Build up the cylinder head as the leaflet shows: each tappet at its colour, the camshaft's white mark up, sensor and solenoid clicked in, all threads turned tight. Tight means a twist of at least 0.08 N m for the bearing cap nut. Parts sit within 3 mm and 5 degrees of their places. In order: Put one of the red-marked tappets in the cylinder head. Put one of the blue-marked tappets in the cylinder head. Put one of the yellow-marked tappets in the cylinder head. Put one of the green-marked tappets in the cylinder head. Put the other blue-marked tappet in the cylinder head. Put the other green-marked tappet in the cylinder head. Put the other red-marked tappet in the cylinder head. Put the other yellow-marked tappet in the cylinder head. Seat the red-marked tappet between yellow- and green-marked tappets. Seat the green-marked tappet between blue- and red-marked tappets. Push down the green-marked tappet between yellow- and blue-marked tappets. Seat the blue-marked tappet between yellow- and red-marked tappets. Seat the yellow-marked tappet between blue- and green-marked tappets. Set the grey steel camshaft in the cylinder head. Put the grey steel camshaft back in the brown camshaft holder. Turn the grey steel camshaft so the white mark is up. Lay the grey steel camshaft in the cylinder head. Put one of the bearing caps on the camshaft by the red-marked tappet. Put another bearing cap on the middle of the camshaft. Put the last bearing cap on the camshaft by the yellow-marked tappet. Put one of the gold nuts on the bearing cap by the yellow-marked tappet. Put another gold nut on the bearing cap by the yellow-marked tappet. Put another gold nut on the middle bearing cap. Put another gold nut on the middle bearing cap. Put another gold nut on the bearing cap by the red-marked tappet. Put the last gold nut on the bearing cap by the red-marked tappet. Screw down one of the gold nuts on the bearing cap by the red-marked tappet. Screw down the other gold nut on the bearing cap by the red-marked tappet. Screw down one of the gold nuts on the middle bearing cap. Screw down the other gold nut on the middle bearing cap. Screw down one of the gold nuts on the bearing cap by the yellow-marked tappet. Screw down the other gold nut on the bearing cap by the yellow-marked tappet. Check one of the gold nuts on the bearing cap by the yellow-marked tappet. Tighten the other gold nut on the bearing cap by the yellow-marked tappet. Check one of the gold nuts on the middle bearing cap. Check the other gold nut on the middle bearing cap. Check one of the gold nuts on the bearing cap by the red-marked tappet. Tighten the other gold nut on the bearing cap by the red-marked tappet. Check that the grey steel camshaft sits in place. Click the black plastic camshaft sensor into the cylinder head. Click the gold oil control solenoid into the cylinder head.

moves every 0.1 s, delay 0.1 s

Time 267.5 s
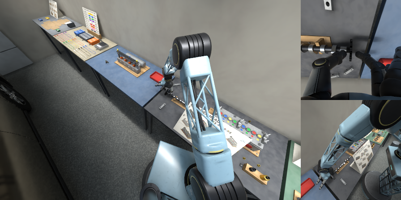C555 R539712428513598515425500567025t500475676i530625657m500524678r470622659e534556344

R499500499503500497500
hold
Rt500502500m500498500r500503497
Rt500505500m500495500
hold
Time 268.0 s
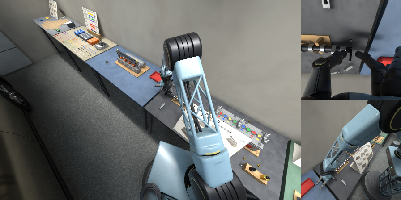C555 R538712428517597520425500566024t500476676i530625657m500523678r470622660e525555341

Rt500505500m500495500r500503497
Rt500505500m500495500
Rt500505500m500495500
Rt500505500m500495500
Rt500505500m500495500
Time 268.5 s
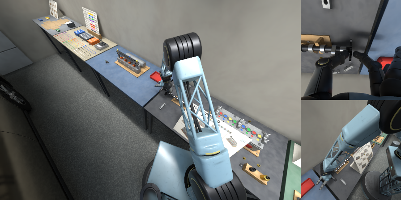C555 R538712428517597520425500566009t500483676i530625657m500515678r470621661e525555341

Rt500499500m500495500
Rt500499500m500495500
Rt500504499i500499501m500495498
Rt500510496i500494505m500489494r500500499
Rt500515494i500493506m500482491r500496503
Ri500492506m500481491r500494505
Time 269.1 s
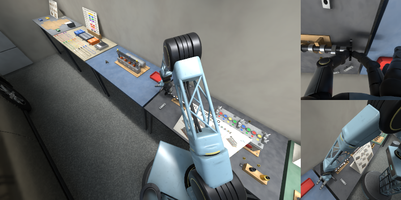C555 R538712428517597520425500566002t500485676i530621660m500511678r470618663e525555341

Ri500492506m500481491r500495504
Ri500492506r500496503
Ri500492505r500496502
Ri500492505r500497502
Ri500492505r500498501
